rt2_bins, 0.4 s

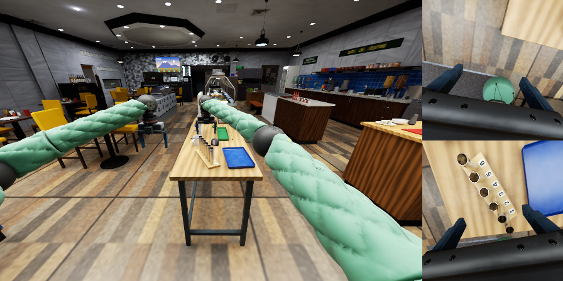R 1075 33 229, 12 1 -99, 6 -100 0, 110. L 810 288 256, 0 0 -100, 0 -100 0, 110. Camera 156 -12 572, 91 1 -41, 1 -100 -1

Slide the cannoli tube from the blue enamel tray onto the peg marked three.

1 128 128 128 128 128 128 1 128 128 128 128 128 128 0
